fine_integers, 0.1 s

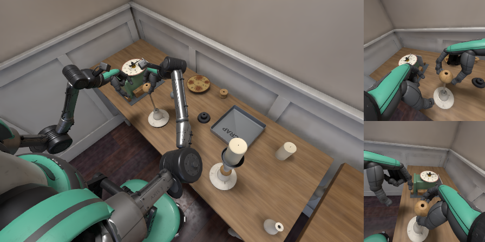R 527 58 261, -37 33 -87, 63 78 3, 39, tips 15 18 124, 24 71 125, 6 71 125, -11 43 56, -22 42 51. L 472 119 275, 21 -36 -91, -87 -49 0, 40, tips 15 -9 124, 15 -84 126, 6 -44 74, -10 -40 66, -21 -39 59. Base. Camera 174 -375 794, 42 33 -84, 51 -86 -8
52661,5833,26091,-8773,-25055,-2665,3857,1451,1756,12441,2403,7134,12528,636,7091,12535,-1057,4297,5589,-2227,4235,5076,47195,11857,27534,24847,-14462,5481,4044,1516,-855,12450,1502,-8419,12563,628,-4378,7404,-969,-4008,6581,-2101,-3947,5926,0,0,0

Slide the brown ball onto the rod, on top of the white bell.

52618,5848,25716,-8766,-25059,-2667,2336,1748,4060,11937,2214,5769,12170,614,6211,12249,-1078,4324,5583,-2189,4234,5068,47199,11845,27534,24848,-14461,5480,4021,1545,-847,12443,1497,-8435,12563,630,-4379,7415,-971,-4009,6535,-2076,-3942,5928,-1,17,2
